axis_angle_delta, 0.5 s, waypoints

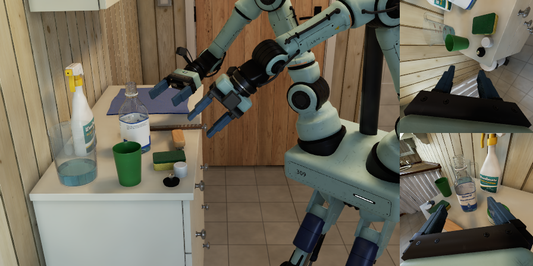R 285 -466 137, 94 7 -32, 7 -100 -1, 94. L 408 -164 173, 55 -46 -70, -50 49 -71, 53. Camera 1064 549 579, -62 -68 -41, -73 68 -3

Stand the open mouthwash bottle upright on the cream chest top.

right position: -1.4 -0.1 1.0; rotation: 0.85 0.44 0.29 0.6
left position: 0.0 0.0 0.0; rotation: 0.76 0.63 0.16 0.4
